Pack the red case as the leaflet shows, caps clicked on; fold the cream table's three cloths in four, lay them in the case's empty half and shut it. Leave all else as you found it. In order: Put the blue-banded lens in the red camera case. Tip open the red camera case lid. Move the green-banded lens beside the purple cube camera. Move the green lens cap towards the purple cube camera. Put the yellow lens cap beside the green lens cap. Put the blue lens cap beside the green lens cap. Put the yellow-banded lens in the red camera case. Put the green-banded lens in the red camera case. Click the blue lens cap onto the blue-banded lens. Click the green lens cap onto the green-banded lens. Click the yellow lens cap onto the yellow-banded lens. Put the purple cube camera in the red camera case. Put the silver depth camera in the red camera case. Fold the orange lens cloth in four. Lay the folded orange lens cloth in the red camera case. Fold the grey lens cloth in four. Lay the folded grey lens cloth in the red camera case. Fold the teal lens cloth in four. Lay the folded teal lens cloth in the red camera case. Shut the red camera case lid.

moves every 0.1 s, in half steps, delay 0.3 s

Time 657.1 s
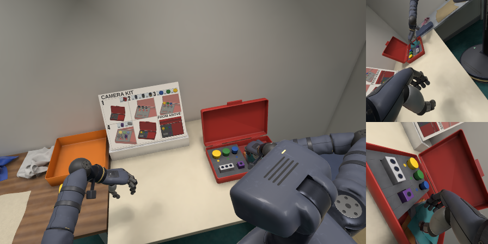C540 R573728447526593526444492583035t515522624i521572625m504572625r487573621l472575609e647654396 L428699383500600500407500462041t515481624i521425625m504425625r487426622l473423610e410657300

hold
hold
R501504502
R501508502
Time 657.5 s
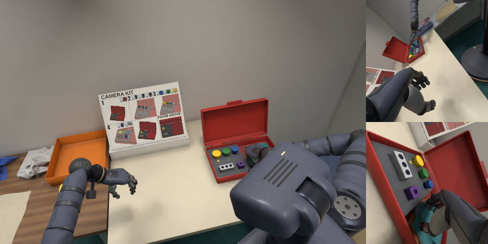C540 R573731446527592528443492582035t515522624i521572625m504572625r487573621l472575609e646654397 L428699383500600500407500462041t515481624i521425625m504425625r487426622l473423610e410657300

R500512500
R499512498
R500512500
R500512500
